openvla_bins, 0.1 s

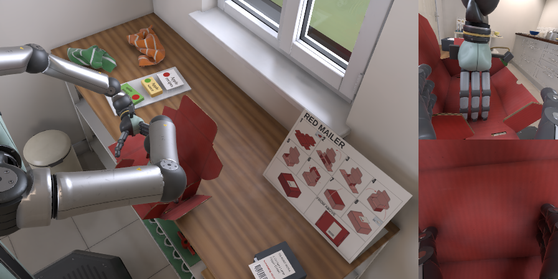R -167 162 1388, 0 64 77, -60 -62 51, 126, tips 0 -82 141, 23 79 144, 0 79 144, -23 78 144. L -244 30 1368, 40 74 -54, -91 27 -30, 126, tips 0 85 140, 23 -84 141, 0 -83 141, -23 -83 141. Base. Camera 1176, 0 -65 -76

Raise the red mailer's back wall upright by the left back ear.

128 128 128 128 128 128 255 128 130 129 128 127 128 128 127 128 128 127 128 123 132 128 129 133 125 255 128 129 127 128 127 127 128 127 127 128 127 127 128 128 128
